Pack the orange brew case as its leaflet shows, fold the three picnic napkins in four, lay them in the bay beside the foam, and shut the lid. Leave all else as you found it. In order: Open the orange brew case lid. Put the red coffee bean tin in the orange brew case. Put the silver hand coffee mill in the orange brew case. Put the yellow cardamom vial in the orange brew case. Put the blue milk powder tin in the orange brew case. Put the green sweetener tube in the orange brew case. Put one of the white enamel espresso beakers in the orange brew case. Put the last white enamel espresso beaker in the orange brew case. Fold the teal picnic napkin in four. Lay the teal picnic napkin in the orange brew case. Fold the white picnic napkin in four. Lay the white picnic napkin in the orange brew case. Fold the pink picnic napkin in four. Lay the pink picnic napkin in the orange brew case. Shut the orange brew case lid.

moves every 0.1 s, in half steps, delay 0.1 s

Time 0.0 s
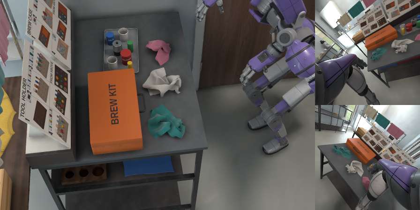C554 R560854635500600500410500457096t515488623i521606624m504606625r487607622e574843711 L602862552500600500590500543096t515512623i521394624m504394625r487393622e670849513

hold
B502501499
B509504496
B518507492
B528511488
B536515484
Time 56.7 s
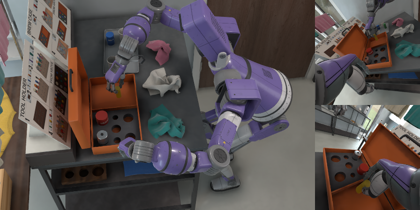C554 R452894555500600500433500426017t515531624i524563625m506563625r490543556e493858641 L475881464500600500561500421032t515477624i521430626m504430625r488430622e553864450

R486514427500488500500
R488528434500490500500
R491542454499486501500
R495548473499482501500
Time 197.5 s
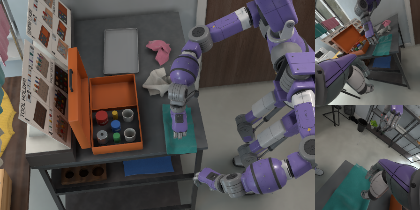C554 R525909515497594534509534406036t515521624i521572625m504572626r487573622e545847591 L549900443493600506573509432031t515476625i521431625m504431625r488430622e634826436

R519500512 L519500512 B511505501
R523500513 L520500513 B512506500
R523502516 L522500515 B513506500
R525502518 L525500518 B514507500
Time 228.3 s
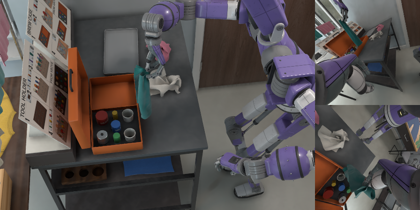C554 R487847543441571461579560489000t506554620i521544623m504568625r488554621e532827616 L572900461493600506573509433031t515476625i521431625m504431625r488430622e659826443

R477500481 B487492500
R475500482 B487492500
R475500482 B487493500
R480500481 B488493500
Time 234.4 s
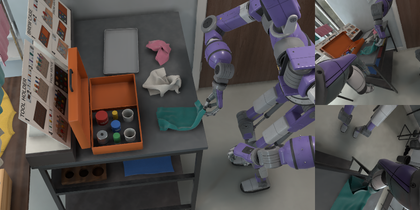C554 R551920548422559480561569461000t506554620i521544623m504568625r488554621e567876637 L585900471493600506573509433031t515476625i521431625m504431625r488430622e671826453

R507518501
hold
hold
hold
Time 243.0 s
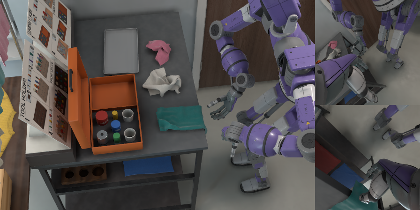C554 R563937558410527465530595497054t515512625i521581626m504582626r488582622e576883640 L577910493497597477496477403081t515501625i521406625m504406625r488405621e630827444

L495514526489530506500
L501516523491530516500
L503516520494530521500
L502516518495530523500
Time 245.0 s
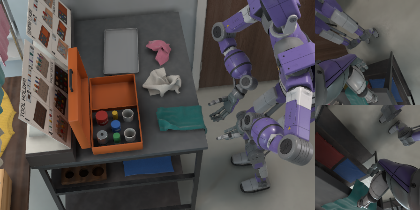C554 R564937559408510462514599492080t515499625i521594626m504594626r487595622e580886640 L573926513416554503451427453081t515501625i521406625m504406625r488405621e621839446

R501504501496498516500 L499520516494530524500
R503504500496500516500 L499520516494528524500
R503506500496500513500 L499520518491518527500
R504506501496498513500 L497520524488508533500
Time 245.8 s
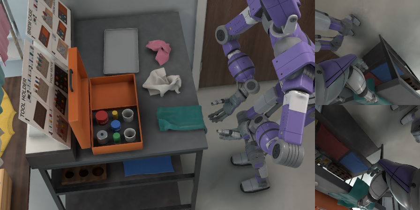C554 R565938559409488460493599486080t515499625i521594626m504594626r487595622e585889639 L571933523402515515481405473081t515501625i521406625m504406625r488405621e618857453

R501506501496498513500 L495522526490502537500
R501504501496498513500 L497522527489502539500
R501504501496498516500 L494522527490500537500
R501504501496498516500 L494522527488500536500
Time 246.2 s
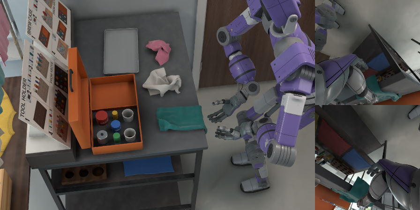C554 R565939559411478459483597483080t515499625i521594626m504594626r487595622e586890638 L570937528402490516507402481081t515501625i521406625m504406625r488405621e618871462

R503504500495498514500 L492522526488500536500
R501504501496498513500 L495520523490502534500e493548551
L496514516494502521500
L499506507499500507500
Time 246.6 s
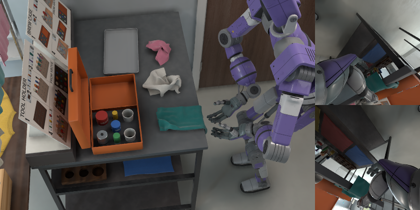C554 R565939559414469459475595481080t515499625i521594626m504594626r487595622e588891636 L569939533407469518529405487081t515501625i521406625m504406625r488405621e617881472

R500500500500500500500
hold
R496500499t500499500i500501500m500501500r500501500 L496500499500500500500i500499500m500499500r500499500
R473502497499500504500 L469500498500500503500
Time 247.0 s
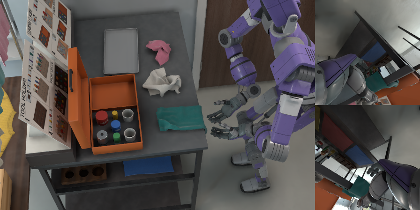C554 R565939559414469459475595481081t515499625i521594626m504594626r487595622e588891636 L569940533407469518529405487081t515501625i521406625m504406625r488405622e617881472

R447502495496500507500e477492489 L442502498502500507500
R440502493495500509500r500501500e474490487 L436502498502500510500
R449500493496500507500t500502500i500498500m500498500r500498500 L447500495500500508500t500499500i500503500m500503500r500503500
R470488497499500504500t500503500i500499500m500499499 L470488497500500506500t500498500i500502500m500501500
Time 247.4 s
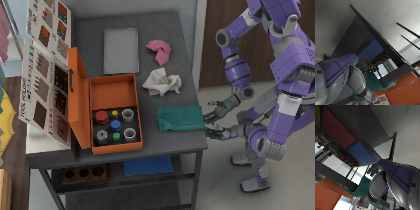C554 R555939558416463460470593478082t515498625i521595626m504595626r487595622e584890634 L557940532409463517535407487081t515501625i521405625m504405625r488404621e612881474

R489478500t500511501i499494501m500497500r500495500 L489478498t500490501i500506501m500503500r500506500
R497474500t500503500i500497500m500496500 L497474500t500498500i500504500m500504500r500504500
R499476499t500503499i500497499m500495500r500495500 L499476501t500498499i500504500m500505500r500505500
R504482498t500501499i500499499m500495500r500496500 L504482501500500497500t500501499m500505500r500504500
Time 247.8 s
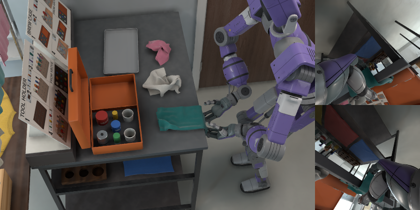C554 R553935558416463460469593478071t515504625i521590626m504590625r487590622e582888636 L556935532409462517536408486071t515496625i521411626m504410625r488410621e612879472

R511486500501500496500t500503500i500496500m500495500r500495500 L510486501500500494500t500498500i500504500m500505500r500505500
R518488501504500493500t500505500i500494500m500495500r500495500 L516488504500500492500t500495500m500505500r500504500
R520488502505500489500t500505500m500495500r500495500 L520488505497500489500i500504500m500505500r500505500
R520488499507500487500t500504500i500495500m500495500r500495500 L520488505497500486500i500504500m500505500r500505500
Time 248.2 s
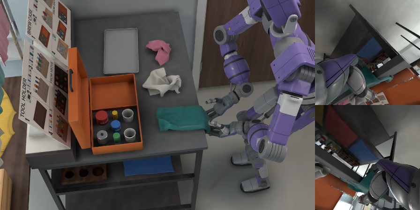C554 R556932558415468459474595480061t515509624i521585625m504584625r488584622e582888638 L559932533407468517530406487063t515493625i521415626m504416625r488416621e613877469

R517486499508500483500t500504500i500495500m500495500r500495500 L520486505495500482500t500495500i500504500m500505500r500505500
R516482498509500481500t500504500i500495500m500495500r500495500 L517482505495500479500i500504500m500505500r500505500e495480482
R513478498509500478500t500504500i500495500m500495500r500495500 L514478505496500477500t500493500i500505500m500505500r500505500
R507476498511500477500t500504500i500495500m500495500r500495500e482486505 L507476504496500475500t500496500i500505500m500505500r500505500
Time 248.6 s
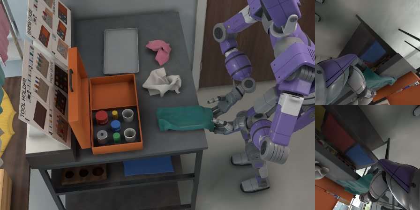C554 R560929558411482457487598486050t515513624i521579625m504578625r488578622e581886641 L562929534403482518516402490052t515488625i521420626m504422625r488422622e613873465

R504474498512500476500t500504500i500495500m500495500r500495500e477482504 L504476504495500473500t500494500i500505500m500505500r500505500
R501474496512500476500t500504500i500495500m500495500r500496500 L502474504493500472500i500506500m500505500r500504500
R498476496510502474500t500504500i500495500m500495500r500495500 L500476503495500473500t500496500i500506500m500505500r500505500
R497480497512500476500t500504500i500495500m500496500r500496500 L499480501495500473500t500496500i500506500m500504500
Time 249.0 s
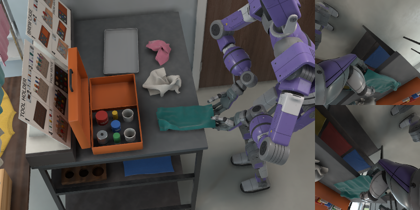C554 R560925557410502457505600495040t515518624i521573625m504572625r488573622e576883641 L563925535402502519497400494040t515482625i521427626m504428625r488428622e611868462

R497484497511500477500t500504500i500495500m500496500r500496500 L496484502496500475500t500495500i500505500m500503500r500504500
R497492497508500483500t500504500i500497500 L496490502498500482500t500495500m500502500r500502500
R499496499504500490500t500505500 L499498501498500490500t500498500m500501500r500502500
R501500499503500494500t500502500i500499500r500498500 L500500500498500496500t500492498i500506498m500503499r500506500
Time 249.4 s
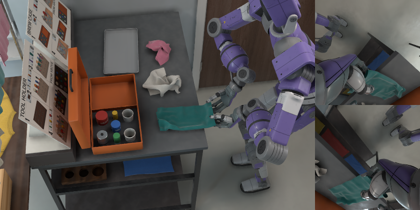C554 R560923557411516457518598501031t515522624i521568625m504568625r488569622e573880641 L563924535403516518483402496031t515477625i521432626m504431625r488431621e608864461

R500500500t501510498i500494499m500496499r500494500 L499500501500500497500t500498500i501500500m500501500r499500500
Rt500502500i500499500m500499500r500499500 L500500500i500499500r500499500
Ri500501500m500501500r500502500
Rt499497501 Lm500499500
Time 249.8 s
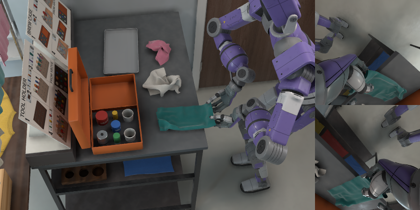C554 R560923557411517457519598501024t516527624i521566625m504567625r488567622e573880641 L562924535403517519482402496028t515475624i521432625m504432625r488432622e608864461

hold
hold
R500502500t500506500i500496500m500495500r500495500 Lt500494500i500505500m500505500r500505500
R500504500 L500502500m500505500
R501506499i500496500m500495500r500495500 L500506500t500494500i500505500m500505500r500505500
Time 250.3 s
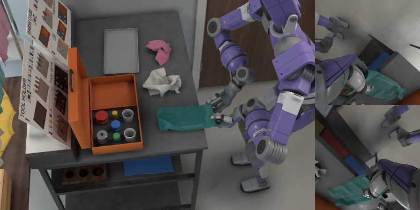C554 R560924557411517458519598501020t515529624i521565625m504565625r488565622e573880641 L563924535403517518482402496021t515471625i521435625m504435625r488435622e608864461

R503506500t500505500i500495500m500495500r500494500 L501508501t500495500i500505500m500505500r500505500
R503506500t500504500m500495500r500495500 L501508501t500495500i500505500m500505500r500505500
R501506501t500504500i500495500m500495500r500494500 L501506501t500495500i500505500m500505500r500505500
R500506500t500504500i500495500m500495500r500494500 L500506500t500495500i500505500m500505500r500505500
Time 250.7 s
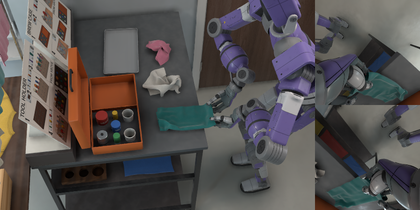C554 R560925557411517458519598501010t515535624i521560625m504559625r488559622e574881641 L563925535403517518482402496010t515465625i521441625m504441625r488441622e608865461

R500506500t500504500i500495500m500495500r500494500 L501506499t500495500i500505500m500505500r500505500
R501504499t500505500i500495500m500495500r500494500 Lt500495500i500506500m500505500r500505500
Rt500505500i500495500m500495500r500494500 L500502500t500495500i500506500m500505500r500505500
R500502500t500505500i500495500m500495500r500494500 Lt500494500i500506499m500505500r500505500
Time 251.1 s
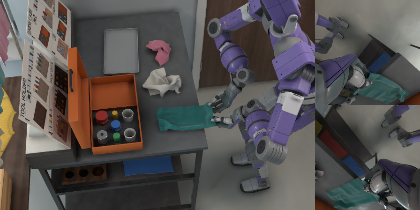C554 R560926557411517458519598501000t515539625i521554626m504553626r487551622e574881641 L563926535403517518482402496000t515461625i521446626m504447626r488448622e608865461

Rt500506500i500494500m500495500 Lt500493499i500507498m500506499r500505500
Rt500507499i500493498m500494499r500497499 Lt500494499m500506499r500505500
Rt500508499i500493498m500495499 Lt500490497i500507498m500503499
Rt500510497i499493498 Lt501484494i499510496m501504497
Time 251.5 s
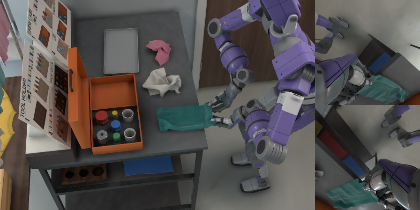C554 R560926557411517458519598501000t515538626i522551626m504549626r487547621e574881641 L563926535403517518482402496000t515462626i522448626m504449627r488453622e608865461

Rt501517494i499491497m500496497 Lt501479492i498513495m501505496
Rt502523492i498487495m501493496
hold
Rm501493497 Lt502480493
Li500513495
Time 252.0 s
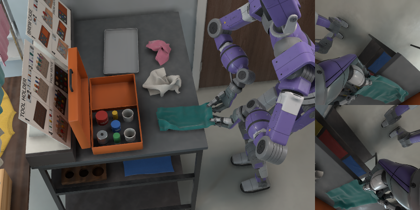C554 R560926557411517458519598501000t514540626i521551626m504549626r487547621e574881641 L563926535403517518482402496000t515461626i521448626m504449625r488453622e608865461

hold
hold
hold
Lm500505498
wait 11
R493474502500500497500 L494476500501500496500
R486450500500502492500 L486452498501498493500
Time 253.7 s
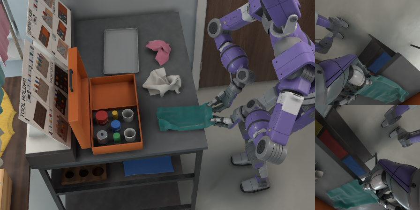C554 R560924557411518458519598501000t514540626i521551626m504549626r487547621e574881641 L563925535403518519481402496000t515461626i522448626m503449626r488453622e608865461

R477440501501502490500 L477440498501498490500
R473444499501500490500 L473444499501500490500
R470444500501500490500 L470442500501500490500e470460491
R469444501502502489500 L470444500501498490500e467458494
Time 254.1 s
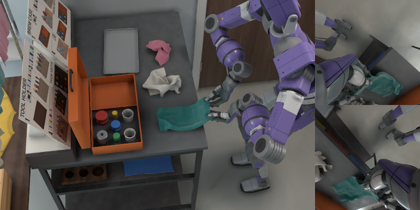C554 R555913557413525458526596502000t514540626i521551626m504549626r487547621e568875642 L558913535405525518474404495000t515461626i522448626m503449626r488453622e603857458

R463438501502502489500 L462438500500498489500
R453430503504502487500 L453432503500498486500
R449430502504502487500 L449428505501498484500
R448428503502502486500 L448428503501498484500
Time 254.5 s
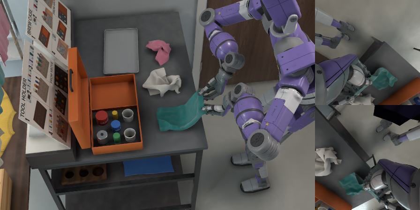C554 R546899557415534460535594504000t514540626i521551626m504549626r487547621e561866642 L549900535407534517465407494000t515461626i522448626m503449626r488453622e595847458

R449428502502502486500 L449428502501500484500
R449428502504500484500 L449428502501500484500
R449428502504500484500 L451428503501498484500
R449428505502502486500 L451430503500498486500
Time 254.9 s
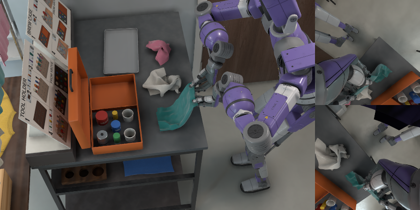C554 R536885558419544461545589506000t514539626i521551626m504549626r487547621e554856642 L539885536412544517455411493000t515461626i522448626m503449626r488453622e589835459

R451428506502502489500 L449430507501498487500
R451426509501502490500 L448428509501498490500
R451428509500504492500 L451428509503496491500
R448426512500504492500 L449426510503496491500
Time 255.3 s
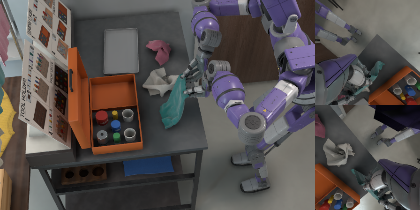C554 R525870559422550463552585505000t514539626i521551626m504549626r487547621e550845641 L528870537415550516448415492000t515461626i522448626m503449626r488453622e582826463

R449428510500502492500 L451428512503498491500
R449428510498502493500 L451428512504498493500e473456529
R459444511500502494500 L461444510503498494500
R469460512 L469460510
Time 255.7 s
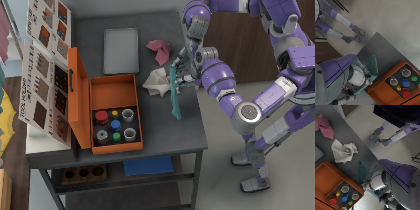C554 R516856561424555464557582504000t514539626i521551626m504549626r487547621e547837640 L519857539418555516443418489000t515461626i522448626m503449626r488453622e577818469

R475466512501502499500 L473468511499500499500
R474468514501502499500 L474468514499500499500
R474468514501500496500 L474468514498500496500
R475470512 L475470512
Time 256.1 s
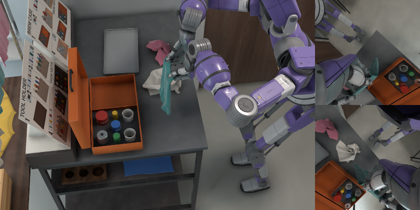C554 R510849564425557465559581505000t514539626i521551626m504549626r487547621e547833640 L513850542419557516442420490000t515461626i522448626m503449626r488453622e573815474

R485480508 L485480508
hold
hold
hold
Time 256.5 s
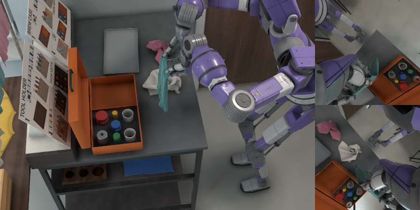C554 R508847565426557465559580505000t514539626i521551626m504549626r487547621e546831639 L511847543419557515441420490000t515461626i522448626m503449626r488453622e571814476

hold
hold
hold
hold
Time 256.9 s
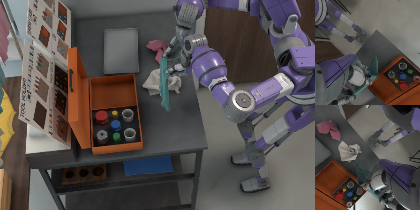C554 R508847565426557465559580505000t514539626i521551626m504549626r487547621e546831639 L511847543419557515441420490000t515461626i522448626m503449626r488453622e571814476

hold
hold
hold
hold
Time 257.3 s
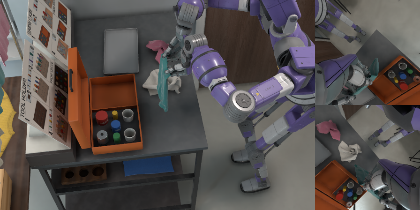C554 R508847565426557465559580505000t514539626i521551626m504549626r487547621e546831639 L511847543419557515441420490000t515461626i522448626m503449626r488453622e571814476

B504497500
B513491500
B525484500
B537476500
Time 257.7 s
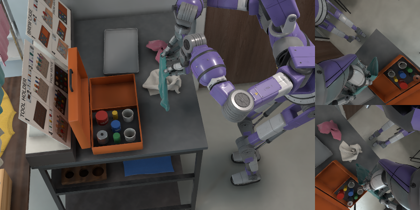C554 R504846567425557465559581505000t514539626i521551626m504549626r487547621e541831642 L507847545419557516442419490000t515461626i522448626m503449626r488453622e566814478

B546470500
B551467500
B552466499
B549467499
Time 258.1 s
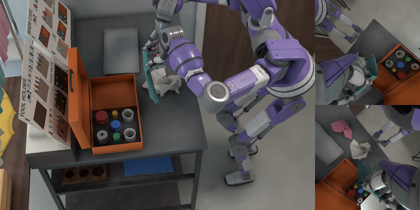C554 R482847578426557465559580505000t514539626i521551626m504549626r487547621e520831652 L485847556419557516441420490000t515461626i522448626m503449626r488453622e545814489

B544471500
B536477500
B524484500
B513492500
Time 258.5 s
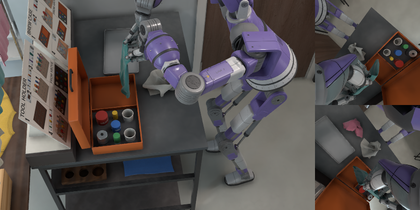C554 R463847587426557465560580505000t514539626i521551626m504549626r487547621e503831660 L466848565420557515441420490000t515461626i522448626m503449626r488453622e528814497

hold
hold
hold
hold
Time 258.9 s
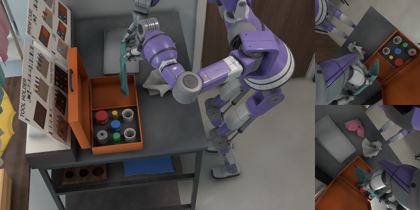C554 R465847586426557465559580505000t514539626i521551626m504549626r487547621e502831661 L468847564419557516441420490000t515461626i522448626m503449626r488453622e527814497

hold
hold
hold
hold
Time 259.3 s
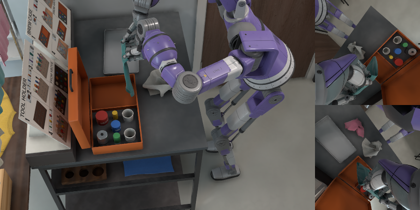C554 R464847586426557465559580505000t514539626i521551626m504549626r487547621e502831661 L467847564419557516441420490000t515461626i522448626m503449626r488453622e527814497

hold
hold
hold
hold
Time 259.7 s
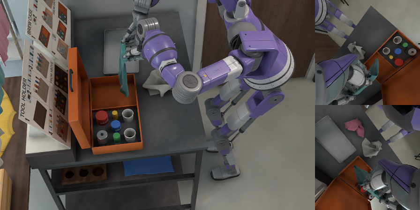C554 R464847586426557465559580505000t514539626i521551626m504549626r487547621e502831661 L467847564419557516441420490000t515461626i522448626m503449626r488453622e527814497

hold
hold
hold
hold
